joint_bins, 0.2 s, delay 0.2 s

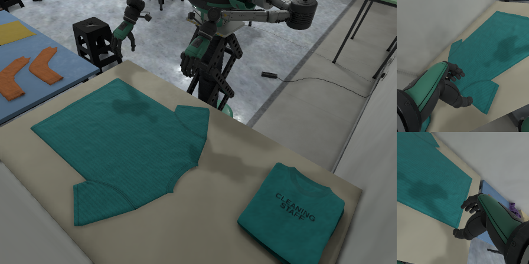R joints 88 50 -97 115 -133 69 -105, 494 -129 196, 0 -1 -100, 100 1 0, 60, tips 15 9 124, 21 84 126, 4 85 125, -12 85 122, -27 88 109. L joints 98 79 -100 132 56 -66 62, 430 241 249, 0 0 -100, -100 -1 0, 60, tips 15 -9 124, 21 -84 126, 4 -84 125, -12 -84 122, -27 -88 109. Torso joints 343. Base. Camera 1087 829 852, -51 -41 -75, -66 75 5

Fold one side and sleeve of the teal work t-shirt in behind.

123 127 125 118 125 119 124 127 128 131 128 128 125 128 128 127 128 128 127 128 128 127 128 118 129 123 127 114 136 134 127 128 125 128 128 131 128 128 129 128 128 129 128 128 129 128 128 128 128 128
